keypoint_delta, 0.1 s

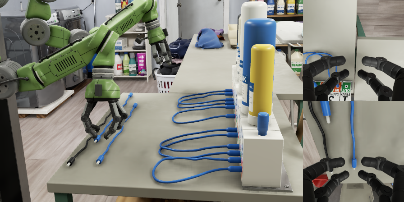R -150 397 1000, -5 96 -27, 99 1 -15, 26, tips 18 -21 130, 18 21 130, -18 17 147, -18 -17 146. L 46 328 1602, 29 96 -5, 17 0 99, 26, tips 18 21 131, 18 -21 130, -18 -16 146, -18 16 146. Base. Camera 463, -1 29 96, 100 4 0

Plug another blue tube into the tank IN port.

R501526499504499500495499501t500501500i500500501m500500500r500499500 L500500500499500496501500504t500500500i500500500m500500500r500500500 B500500500
